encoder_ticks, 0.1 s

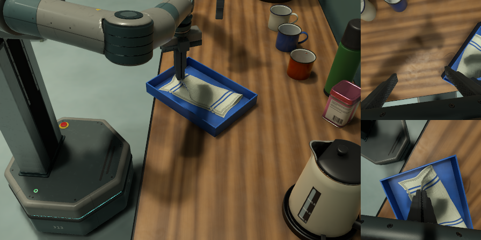R joints 95 28 -106 111 -91 76 -32, 546 -96 858, 0 0 -100, 91 40 0, 2. L joints 93 26 -82 86 92 -99 60, 665 128 996, 0 0 -100, 0 -100 0, 128. Torso joints 661. Camera 633 -1077 1624, -6 71 -70, 100 8 0
3128,2371,846,3305,1015,2911,1681,2,3108,2348,1111,3030,3097,919,2736,128,661

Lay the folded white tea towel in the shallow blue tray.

3123,2370,843,3304,1009,2908,1682,0,3108,2348,1111,3030,3097,919,2736,128,661
